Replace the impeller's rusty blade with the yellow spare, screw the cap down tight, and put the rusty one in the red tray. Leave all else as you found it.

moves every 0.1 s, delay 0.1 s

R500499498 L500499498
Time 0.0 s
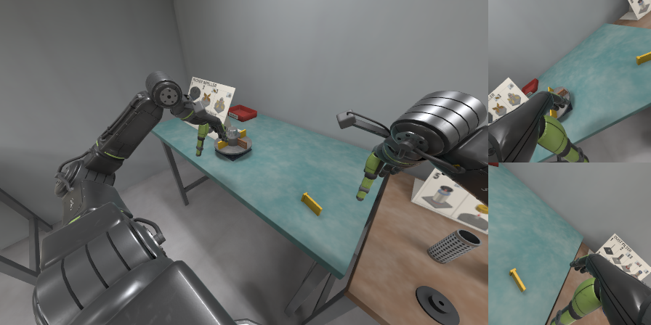C538 R577576327500600500564500577096t515488623i521606624m504606625r487607622l472604602e606558253 L474579371500600500436500423096t515512623i521394624m504394625r487393622l472396602e405575323 E540538

E490502
E465506
L500498499 E434512
E410516
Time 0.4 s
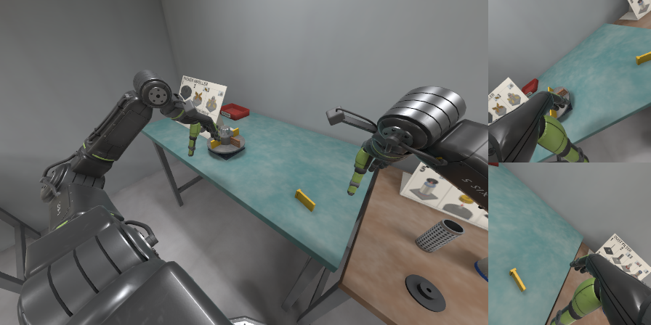C538 R570576332500600500558500581096t515488623i521606624m504606625r487607622l472604602e605558261 L463579368500600500442500418096t515512623i521394624m504394625r487393622l472396602e398575315 E536539

E406517
E424513
hold
hold
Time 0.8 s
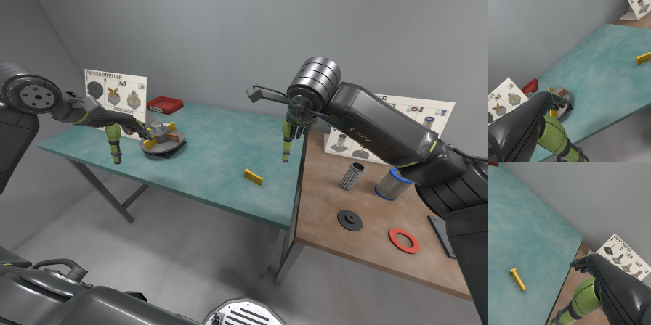C542 R529575351500600500525500597096t515488623i521606624m504606625r487607622l472604602e587557297 L417577346500600500475500403096t515512623i521394624m504394625r487393622l472396602e375574273 E515543

L501499499
hold
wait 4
Li501500500r500505501
Lm501500500r500528499l501515506
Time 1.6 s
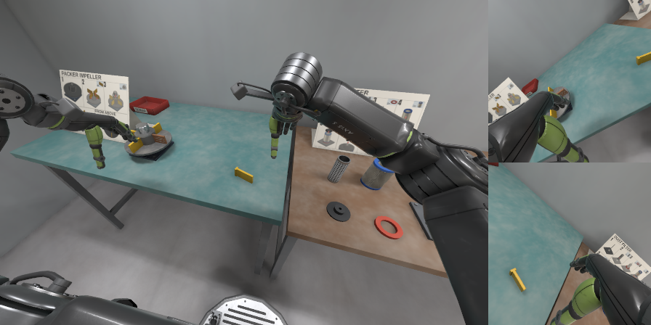C543 R524575352500600500521500598096t515488623i521606624m504606625r487607622l472604602e584556300 L412577342500600500480500402096t515512623i521394624m504394625r487393622l472396602e374573267 E512543

Li502500500m502500500r501560478l505546502
Lr502559452l507563478
Lr504535447l506548454
Ll503520459
